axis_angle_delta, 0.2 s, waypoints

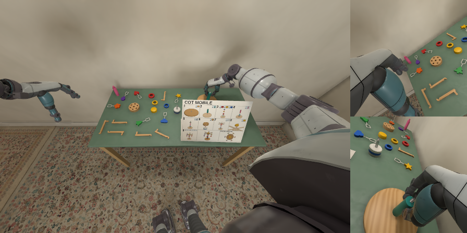R 725 -543 98, 0 1 -100, 68 73 1, 16, tips 21 40 152, 34 80 155, 8 73 153. L 660 332 358, 1 0 -100, -92 39 0, 119, tips 22 14 152, 30 -130 154, 6 -130 154. Base. Head -20 54. Camera 145 -25 776, 55 -20 -81, -34 -94 0

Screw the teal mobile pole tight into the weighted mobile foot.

right position: -0.1 -0.1 0.0; rotation: 0.00 0.00 -1.00 9.5; gripper: 0.1; thumb: 0.5 1.8 -0.5; index: -0.2 -1.5 -0.5; middle: 0.0 -0.1 -0.1
left position: 0.0 0.0 0.0
base: 0.0 0.0 0.0
